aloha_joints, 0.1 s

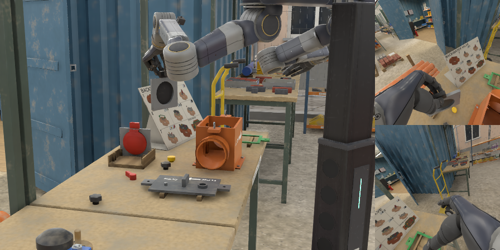R joints -21 62 100 118 3 -101 -23, 468 -342 333, 58 58 -57, 71 -71 1, 96, tips 15 -12 123, 21 106 124, 4 106 125, -13 107 122, -28 104 102. L joints 82 72 -74 107 75 -68 39, 481 301 362, 6 -41 -91, -98 -18 2, 7, tips 15 -35 124, 24 -57 125, 6 -58 125, -10 -43 56, -22 -41 51. Torso joints 768. Base. Camera -978 1256 544, 79 -58 -21, -59 -81 0
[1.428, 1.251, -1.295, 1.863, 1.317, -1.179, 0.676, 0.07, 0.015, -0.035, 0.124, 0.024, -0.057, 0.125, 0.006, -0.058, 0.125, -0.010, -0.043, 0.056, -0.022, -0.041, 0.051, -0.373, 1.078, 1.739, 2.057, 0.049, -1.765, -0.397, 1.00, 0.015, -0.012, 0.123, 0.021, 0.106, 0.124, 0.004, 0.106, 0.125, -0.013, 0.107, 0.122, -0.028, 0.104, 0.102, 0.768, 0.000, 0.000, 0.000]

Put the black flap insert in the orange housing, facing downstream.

[1.410, 1.246, -1.272, 1.824, 1.476, -1.208, 0.436, 0.00, 0.016, -0.052, 0.118, 0.022, -0.048, 0.121, 0.005, -0.049, 0.121, -0.010, -0.043, 0.056, -0.022, -0.041, 0.051, -0.373, 1.077, 1.742, 2.055, 0.051, -1.764, -0.398, 1.00, 0.015, -0.012, 0.123, 0.021, 0.106, 0.124, 0.004, 0.106, 0.125, -0.013, 0.107, 0.122, -0.028, 0.104, 0.102, 0.769, 0.000, 0.000, 0.000]
